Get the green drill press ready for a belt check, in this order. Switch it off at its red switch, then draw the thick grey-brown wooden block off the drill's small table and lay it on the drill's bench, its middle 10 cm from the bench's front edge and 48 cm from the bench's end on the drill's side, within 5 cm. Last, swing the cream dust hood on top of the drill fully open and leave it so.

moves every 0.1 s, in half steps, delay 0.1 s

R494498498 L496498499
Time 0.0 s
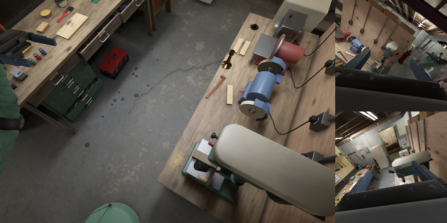C566 R512599188543507590589515457110e553695105 L409604344598507481484467407110e299709327

hold
R496496499
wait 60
L509504493502502501500
L526512486503502503500
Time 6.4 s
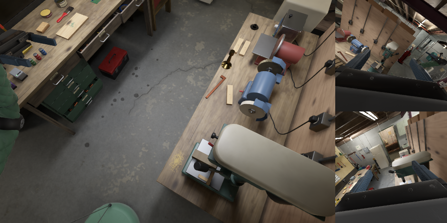C566 R512599188543507590589515457110e553695105 L409604344598507480484467407110e300709327

L547524480507504504500
L562532473508506507500
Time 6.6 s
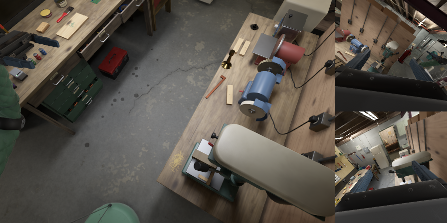C566 R512599188543507590589515457110e553695105 L415607341597510479483470406110e302709327

L576540469508508507500
L583542467510510508500
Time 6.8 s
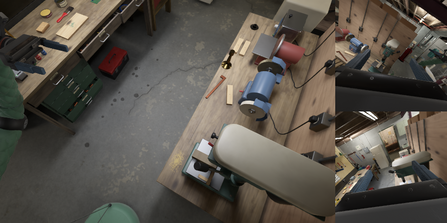C566 R512599188543507590589515457110e553695105 L421610339597513477482471406110e307710327

L588546465511510510500e568506500
L586544464511508510460
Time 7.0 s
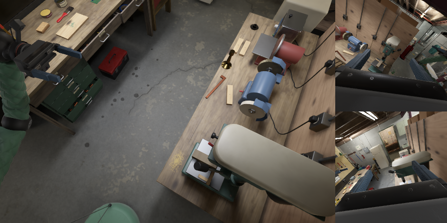C566 R512599188543507590589515457110e553695105 L431616336595517474479474406110e313710327

L586544464511508510460
L585544464510508508460
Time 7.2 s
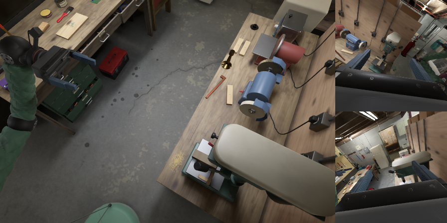C566 R512599188543507590589515457110e553695105 L441621332594522472477477405108e319710327

L586544464510508508460
L586544466511508510460
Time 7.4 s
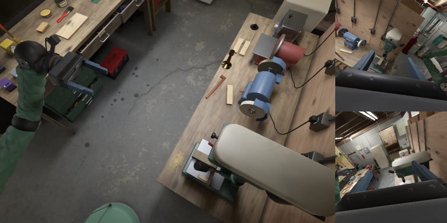C566 R512599188543507590589515457110e553695105 L451626328592526470474480405070e325710327

L586544466511510510460e573498491
L588546467511510510460
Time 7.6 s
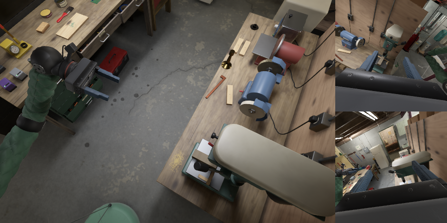C566 R512599188543507590589515457110e553695105 L461631325590531468472483405053e333709326

L588546467509508510460
L588544465512508508476
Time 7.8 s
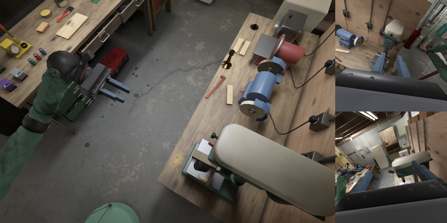C566 R512599188543507590589515457110e553695105 L474638320587536465468486406003e339708325

L584544465512508508500
L584542465510508508500
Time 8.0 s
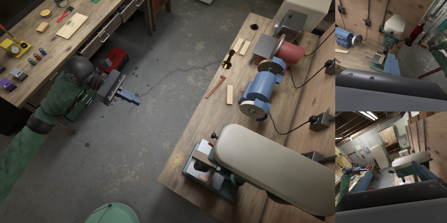C566 R512599188543507590589515457110e553694104 L481642317585540464466489407000e346707324

L586544466509508510500
L585544468511508510500e578490476
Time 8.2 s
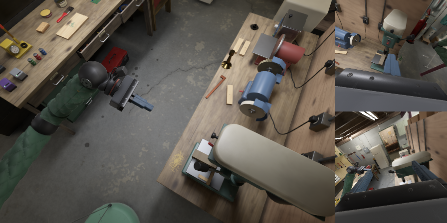C566 R512599188543507590589515457110e553694104 L491647314582543463463491407000e353705322

L588544467512508508500
L586544466512508508500
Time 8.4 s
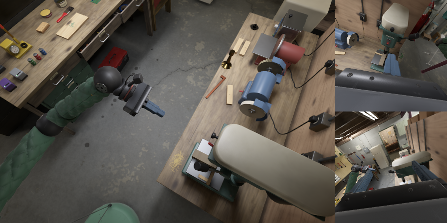C566 R512599188543507590589515457110e553694104 L501652311579548462461493408000e361704320

L588544465511508510500
L583542467511508510500
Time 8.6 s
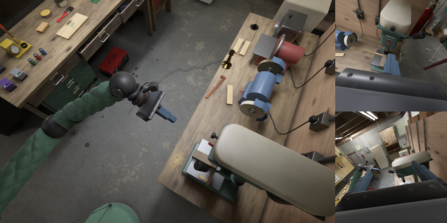C566 R512599188543507590589515457110e553694104 L511657307576553462458496410000e369701317

L576538469510508508500
L567534472508506507500
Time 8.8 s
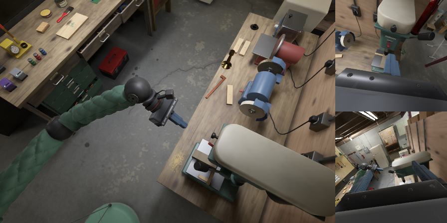C566 R512599188543507590589515457110e553694104 L521662304573557462455498411000e376699314

L549526481507504504500
L532516486506504502500
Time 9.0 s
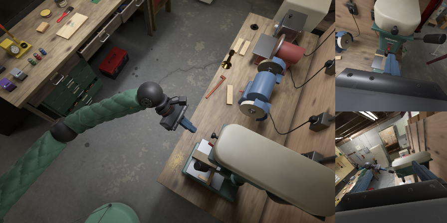C566 R512599188543507590589515457110e553693104 L528667301570560462453499412000e381697311

L516506491504502501500
L506502496
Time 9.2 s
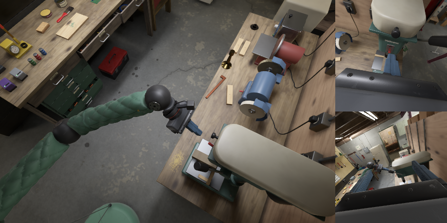C566 R512599188543507590589515457110e553693104 L531668300569561461451500413000e383696310

L501498498
hold
